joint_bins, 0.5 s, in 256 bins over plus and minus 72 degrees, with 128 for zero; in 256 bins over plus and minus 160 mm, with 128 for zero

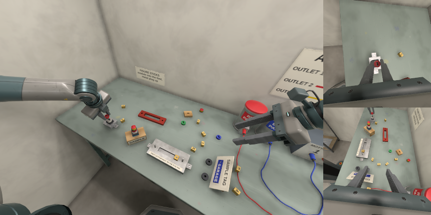R joints 43 67 -24 140 -82 82 -4, 431 -235 1051, 21 53 -82, 93 -36 0, 69. L joints 103 64 -116 128 -117 77 141, 543 383 928, 33 18 -93, 91 -33 26, 23. Torso joints 706. Base. Head 8 44. Camera 135 12 1435, 71 10 -70, 14 -99 0

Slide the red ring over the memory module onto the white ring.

128 128 128 128 128 128 128 138 129 123 127 122 135 130 123 0 128 128 128 128 128 128
